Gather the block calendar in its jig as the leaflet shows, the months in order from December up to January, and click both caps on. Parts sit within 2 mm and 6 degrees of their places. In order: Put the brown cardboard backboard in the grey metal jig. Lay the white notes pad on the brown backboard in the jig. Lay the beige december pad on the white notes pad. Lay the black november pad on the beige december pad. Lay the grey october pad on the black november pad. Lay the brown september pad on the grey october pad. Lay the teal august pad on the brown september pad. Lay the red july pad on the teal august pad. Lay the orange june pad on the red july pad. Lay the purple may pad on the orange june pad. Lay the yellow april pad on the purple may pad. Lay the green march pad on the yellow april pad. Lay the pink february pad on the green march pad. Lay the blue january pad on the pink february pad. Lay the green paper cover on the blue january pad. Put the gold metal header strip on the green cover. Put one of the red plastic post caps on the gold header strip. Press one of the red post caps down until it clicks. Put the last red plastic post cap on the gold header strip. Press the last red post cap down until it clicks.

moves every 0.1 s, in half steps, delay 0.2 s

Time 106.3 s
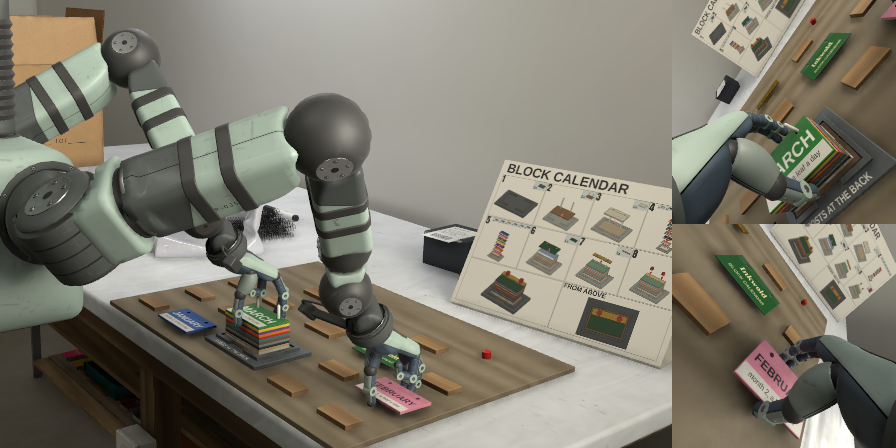C515 R526637542502600502579497561055t513506605i520573605m505573605r492535550e499536478 L476626585499600502420501440066t513500604i520421605m505421605r492466553e423527597

R432452554 L439460549
R419460568 L425484563
R417466570497502500500 L421504568498500499500
R419466568 L420518567
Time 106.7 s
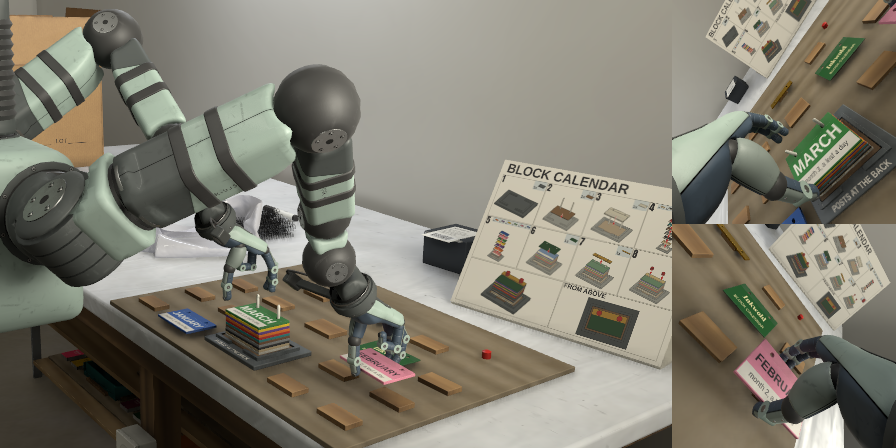C515 R518627548502600503579497561055t513506605i520573605m505573605r492535550e495528483 L469616590499600503420501440067t513500604i520421605m505421605r492466555e414519603

R419466568 L420522567
R419468568e453476583 L419524564500498500500e428526573
R417472567 L419526564
R416480569 L422528564
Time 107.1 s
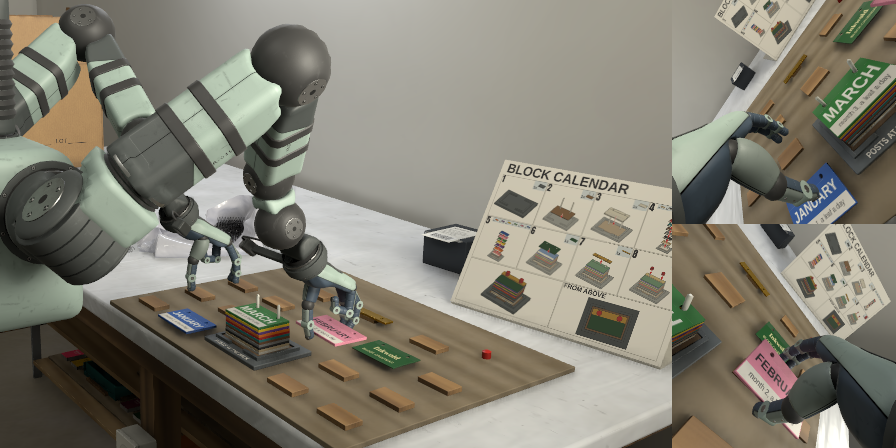C515 R503621561501600502579498561055t513506605i520573605m506573605r492535550e487519503 L455618603500600502420501440067t513500604i520421605m505421605r492466555e400519617

R422488564 L432524558498500499500
R438494550 L444520545
R457498535 L461512530
R480500515 L483504512
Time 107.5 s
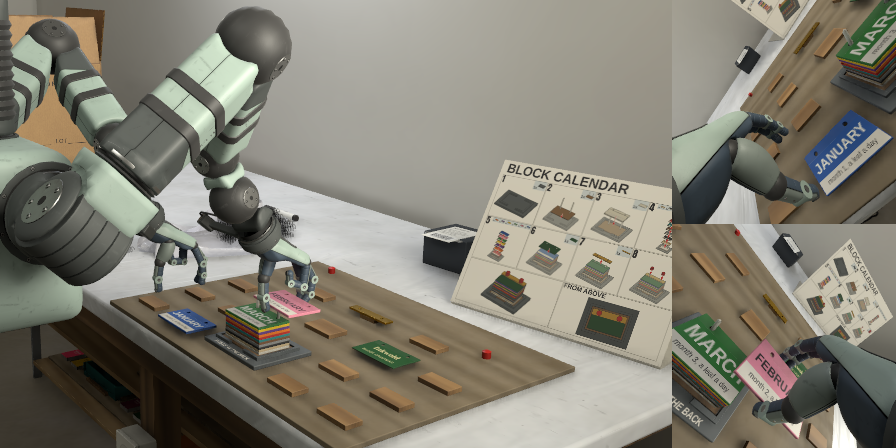C515 R486616576501600502579498561055t513506605i520573605m506573605r492535550e475516519 L439624617500600501421501439067t513500604i520421605m505421605r492466555e381527632

L497500500
hold
R501498496
R496498502500498497500
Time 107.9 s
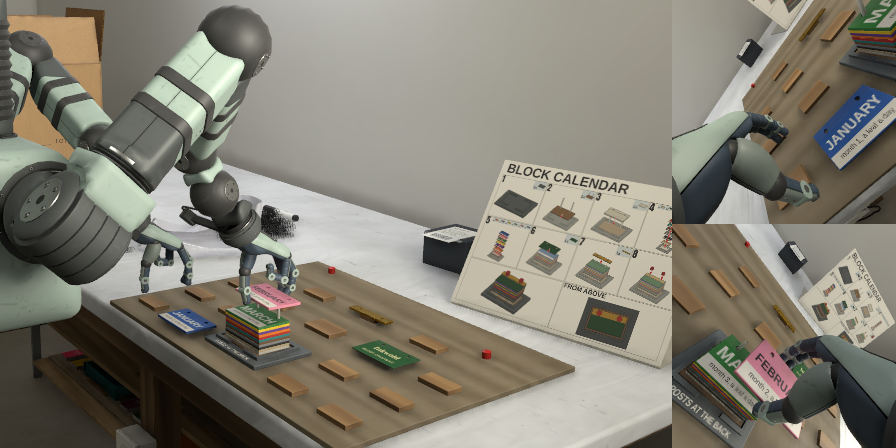C515 R478616582501600502579498561055t513506605i520573605m506573605r492535550e471516525 L432626623501600501421501439067t513500604i520421605m505421605r492466555e371531635

R484502518499496494500
R477506530498496493500
R478508528
R484508520500498497500
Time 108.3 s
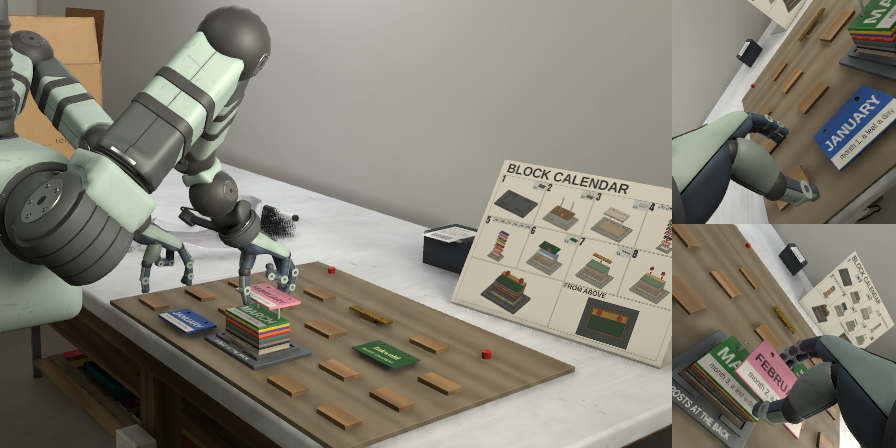C515 R477616584502600501578497562055t513506605i520573605m505573605r492535550e469516527 L432626623501600501421501439067t513500604i520421605m505421605r492466555e371531635

R491508508
R497510500
R500512497
R500514497
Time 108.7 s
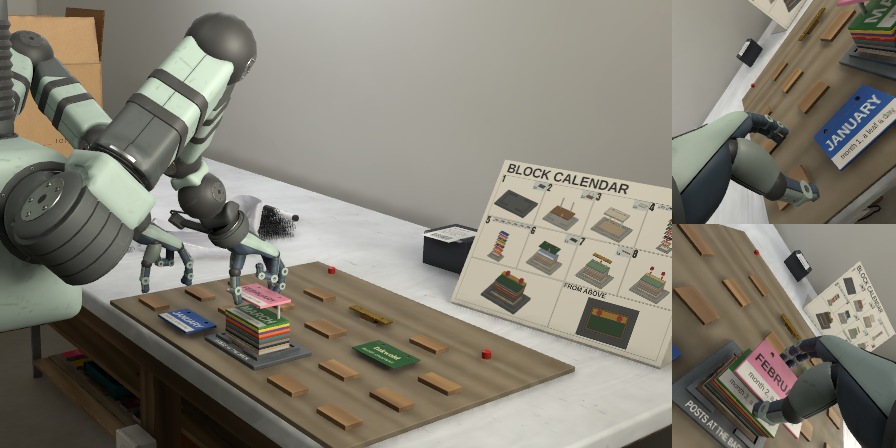C515 R473618589505600500577496563055t513506605i520573605m505573605r492535550e465518532 L432626623501600501421501439067t513500604i520421605m505421605r492466555e371531635

R500516497t499507500r500500499
R500516497
R500516497
R500516497t500504500i500498500m500497499
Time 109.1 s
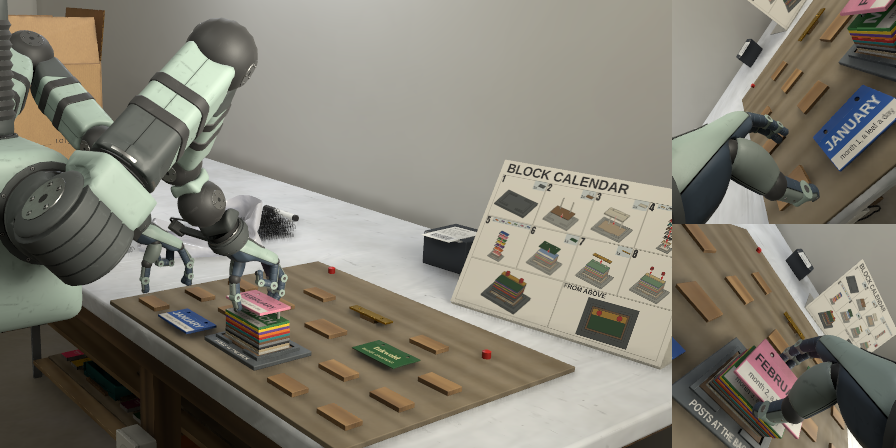C515 R473621589505600501577496563054t513506604i520573605m506573605r492535549e466520534 L432626623501600501421501439067t513500604i520421605m505421605r492466555e371531635

R497512498t500501500i500499500m500499500
R496508499t501500500i500501500m500501500r500500501
Rt501499500
Ri500501500m500501500
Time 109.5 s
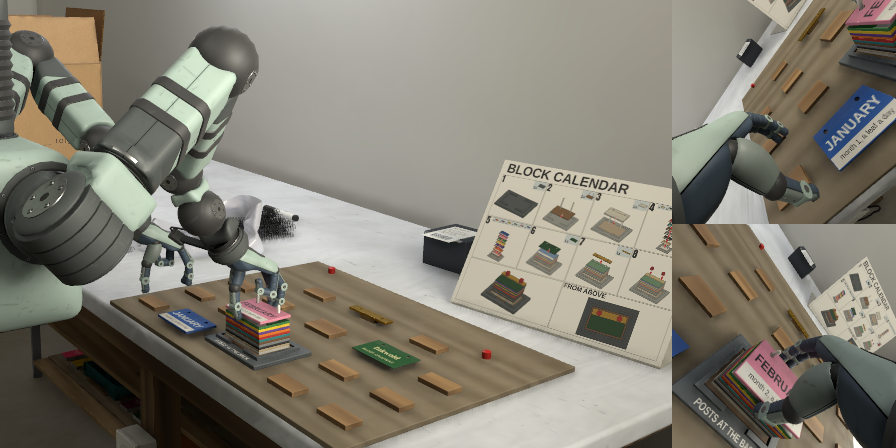C515 R473624589505600501577496563055t512506604i520573605m506573605r492535549e466523536 L432626623501600501421501439067t513500604i520421605m505421605r492466555e371531635

Rt500499500i500501500m500501500
Rt500496500i500504500m500504500
Rt500496500i500504500m500504500
Rt500496500r500500501
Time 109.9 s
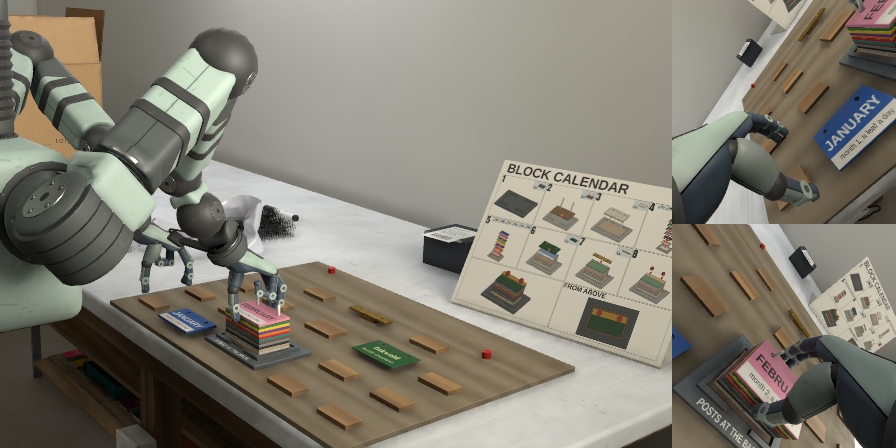C515 R473625589505600501577496563058t513504604i520575605m505574605r492535550e466523536 L432626623501600501421501439067t513500604i520421605m505421605r492466555e371531635

R501498496r500499503
Rm500501500r500499504
R501500496r500499504
hold
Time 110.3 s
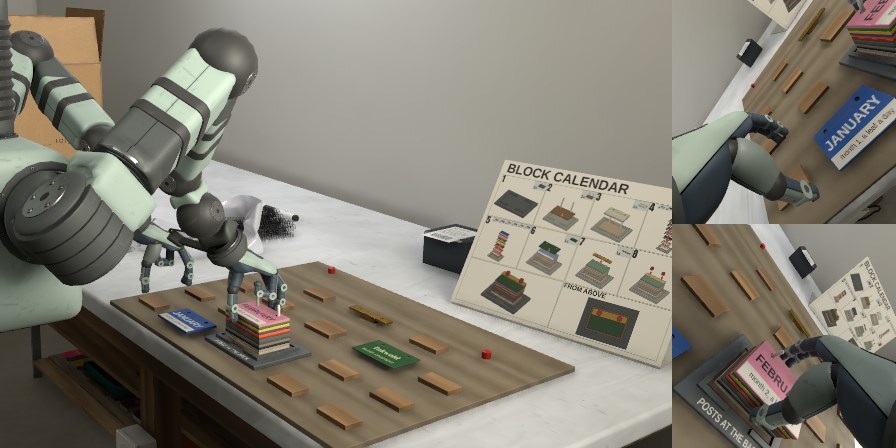C515 R473625589505600501577496563065t512501604i520578605m506578605r492535550e466523536 L432626623501600501421501439067t513500604i520421605m505421605r492466555e371531635

Rr500500502
R500498497
R501476496
R505448497
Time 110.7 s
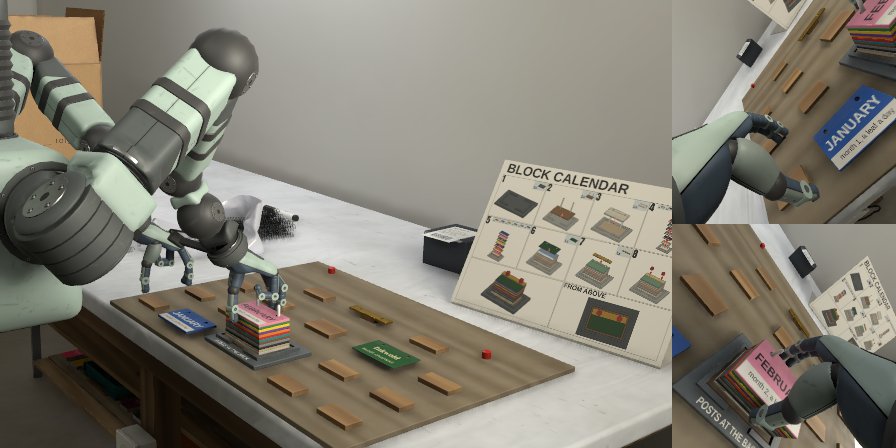C515 R473625589505600501577496563066t512500604i520578605m506579605r492534555e466523536 L432626623501600501421501439067t513500604i520421605m505421605r492466555e371531635

R535444491e523472454 L509502482
R574460484500502503500 L525506461
R603486479 L543512445
R613506479 L553514435502500501500
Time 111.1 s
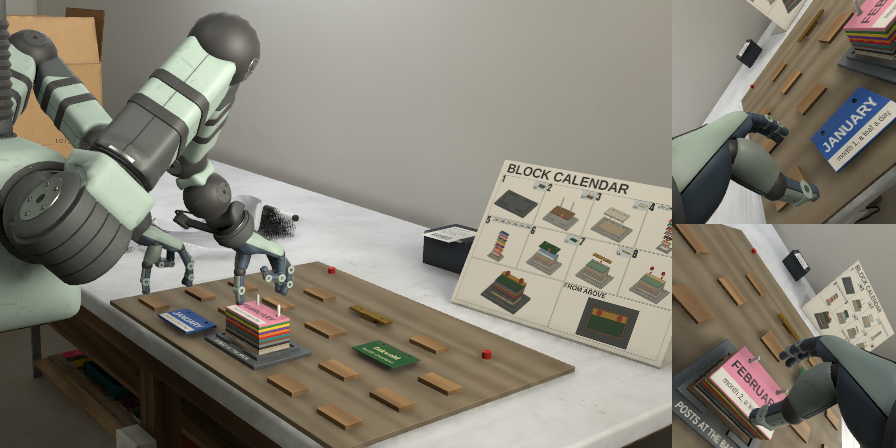C515 R477616588505600501577496563066t512500604i520578605m506579605r492534555e467518531 L433627621501600501421501439067t513500604i520421605m505421605r492466555e373530635

R610520479500500503500 L544518440e610502454
R604526480 L529524457e577516469
R603530482502500501500 L513530477
R602532483502502501500 L502534491500502500500t500499500i500502500m500501500
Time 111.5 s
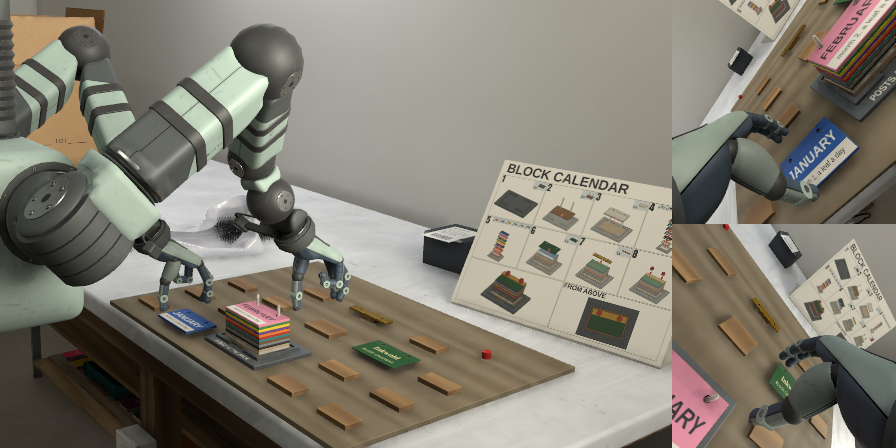C515 R501618584502600500578498562066t512500604i520579605m506579605r492534555e480521520 L443630609500600501421501439067t513500604i520421605m505421605r492466555e397528626

R586526484 L498528499t500495500i500505500m500504500
R565520488 L498518499t500494500i500506500m500505500
R540510491502500501500 L498506499i500506500m500505500
Lt500495500i500506500m500505500
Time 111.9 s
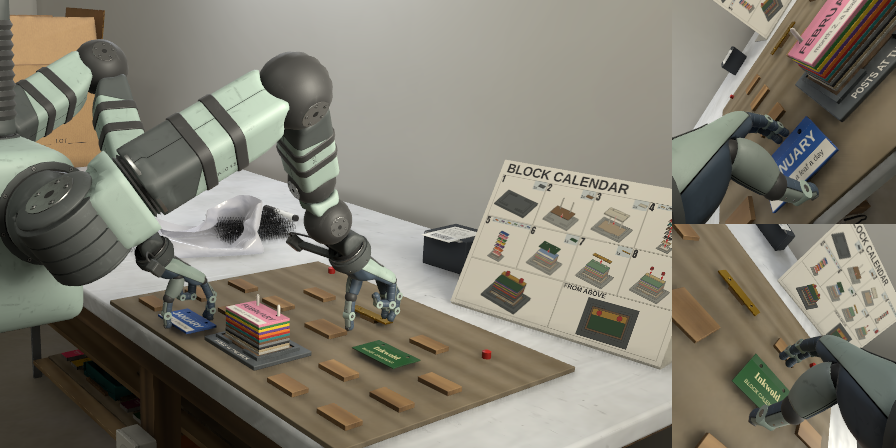C515 R521625581502600501579498561066t512500604i520579605m506579605r492534555e489528514 L444637607500600501420501440062t513498604i520424605m505423605r492466555e405533624

Lt500499500i500501500m500505500
Li500501500m500501500
L498500499t500494500i500503500m500501500
R498500499 Lt500491500i500504500r500500497
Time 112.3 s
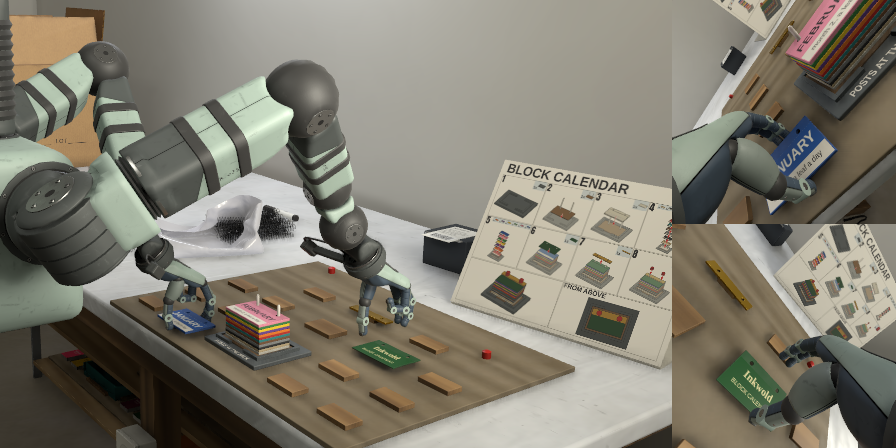C515 R524626580501600501579499561066t512500604i520579605m506579605r492534555e491530513 L444637607500600501420501440056t513496604i520428605m505428605r492466555e405534624

Lm500502499
Li500504500m500503499
Lr500500498
Lm500503500r500500498
R497498500 Lr500500498
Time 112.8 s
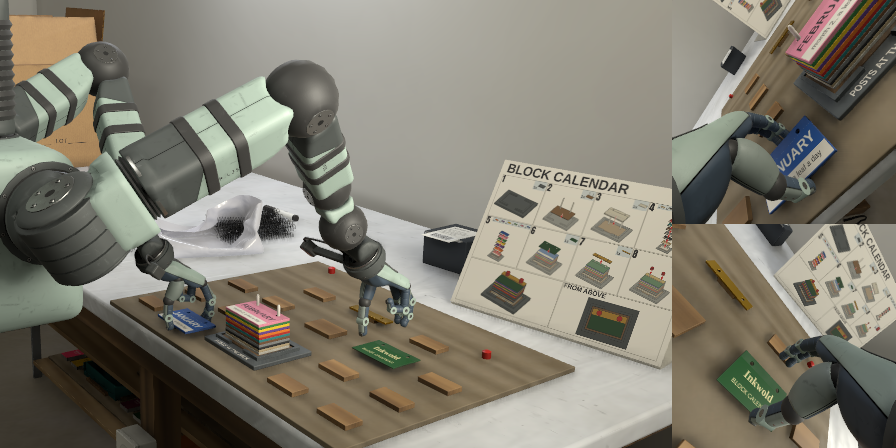C515 R524626580501600501579499561066t512500604i520579605m506579605r492534555e491530513 L444637607500600501420501440055t513495604i520428605m505428605r492466552e405534624

hold
R497498500
R497498500 Lt501492500r500499499
hold
hold
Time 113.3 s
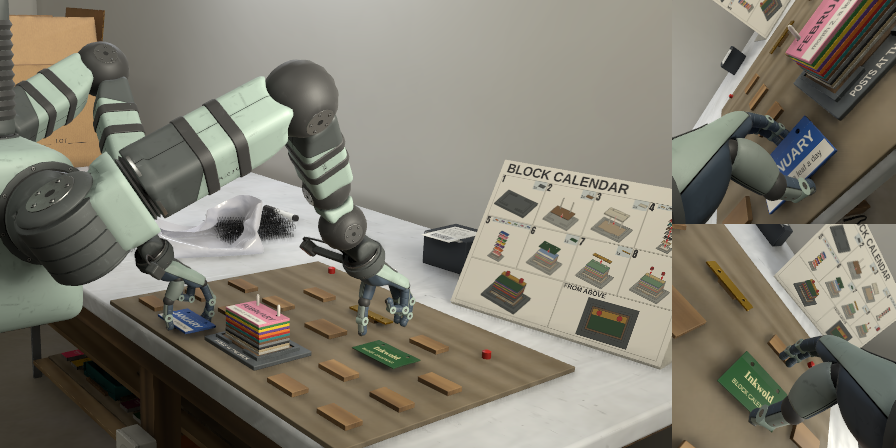C515 R524626580501600501579499561066t512500604i520579605m506579605r492534555e491530513 L444637607500600501420501440055t513495604i520428605m505428605r492466550e405534624

L500476497
L505452494
L524432483
L542428472
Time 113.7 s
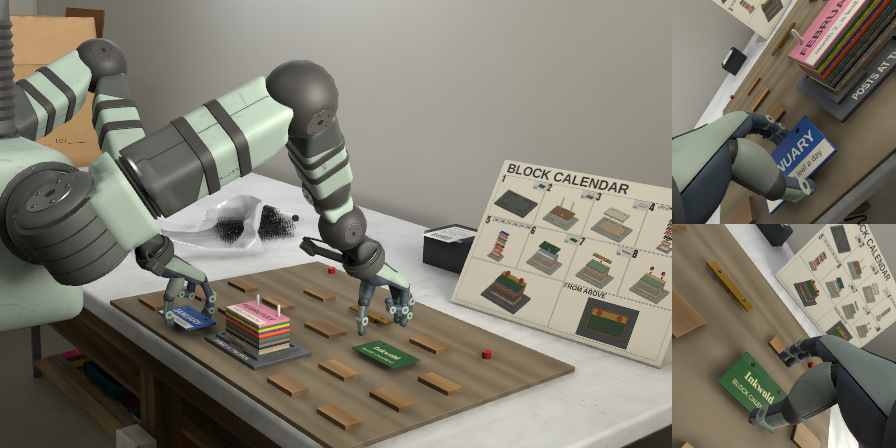C515 R524626580501600501579499561066t512500604i520579605m506579605r492534555e491530513 L444634607500600501420501440055t513495604i520428605m505428605r492465549e405532624

L561428461
L567440456e520468452
L574460454e537488453
L577480454e549504454
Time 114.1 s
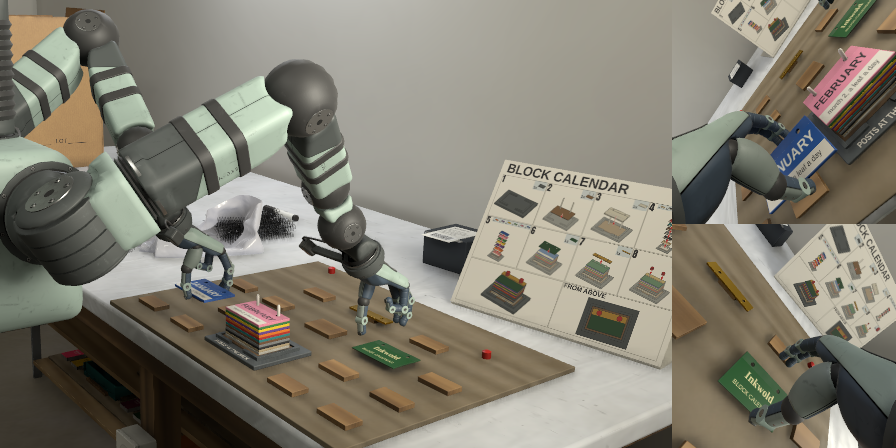C515 R524626580501600501579498561066t512500604i520579605m506579605r492534555e491530513 L452622602500600501420501440055t513495604i520428605m505428605r492465549e404521616

L565492459e545512459
L545498472e532512472
L522498484e518508486
Le507504498
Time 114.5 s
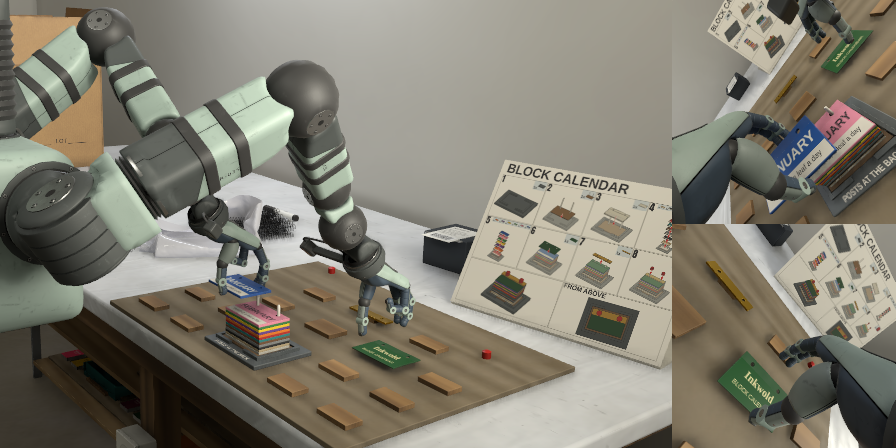C515 R524626580501600501579499561066t512500604i520579605m506579605r492534555e491530513 L468616593500600501420500440055t513495604i520428605m505428605r492465549e412520606

L497498500501500498500
hold
L500500497
L510502487
